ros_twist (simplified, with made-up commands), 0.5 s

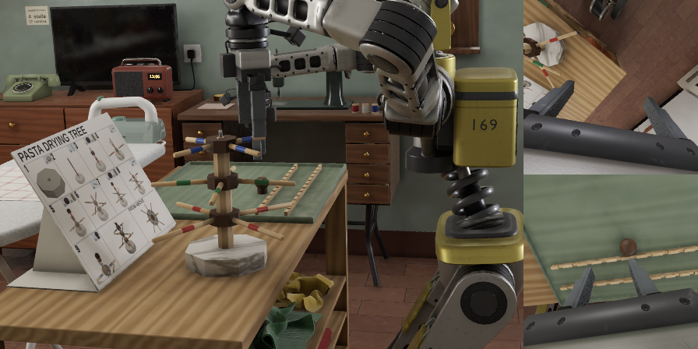R 470 -376 923, 0 0 -100, 8 -100 0, 55. L 299 345 1135, 0 0 -100, -42 91 0, 110. Base. Camera -48 1684 1391, 24 -94 -24, -97 -23 -4

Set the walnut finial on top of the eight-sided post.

right_twist: {linear: {x: 0.011, y: -0.066, z: -0.042}, angular: {x: -0.01, y: 0.00, z: 0.10}}
right_gripper: {position: 0.055}
left_twist: {linear: {x: 0.000, y: 0.000, z: 0.000}, angular: {x: 0.00, y: 0.00, z: 0.00}}
left_gripper: {position: 0.110}
cmd_vel: {linear: {x: 0.000, y: 0.000}, angular: {z: 0.000}}
